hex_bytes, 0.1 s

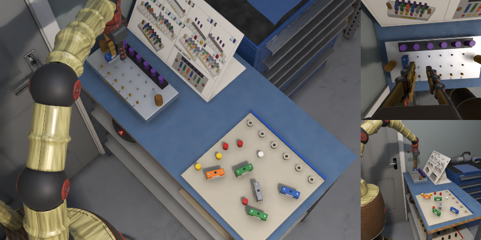R -245 1527 910, 0 100 1, 66 0 -75, 25. Camera 1658, -3 92 40, 100 3 0

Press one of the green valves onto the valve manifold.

81E92A80E804800830C52
